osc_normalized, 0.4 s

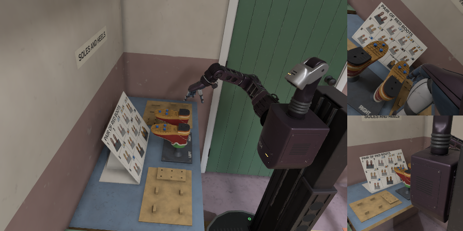R 354 -401 1028, 0 -1 -100, 99 -13 0, 60, tips 13 -10 103, 13 87 104, 5 37 62, -9 34 55, -18 33 50. Base. Camera 585 691 1676, -10 -82 -56, -100 8 6

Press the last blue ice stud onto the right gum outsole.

done
